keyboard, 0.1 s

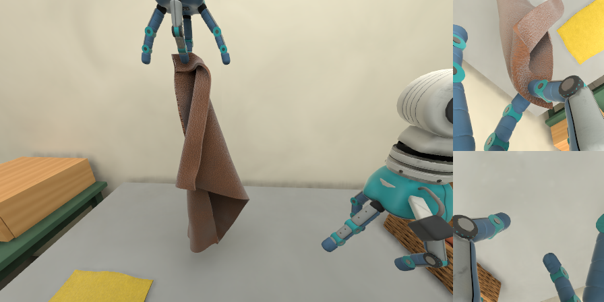R 244 232 181, 0 100 0, -15 0 99, 51, tips 0 -32 123, 93 0 111, 0 32 123, -93 0 111. L -77 -42 351, -1 100 0, -1 0 -100, 0, tips 0 9 120, 76 0 122, 0 -5 118, -76 0 122. Base. Head 4 23. Camera 527, 0 39 92, 100 0 0

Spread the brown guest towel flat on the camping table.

R> x1 L> x1
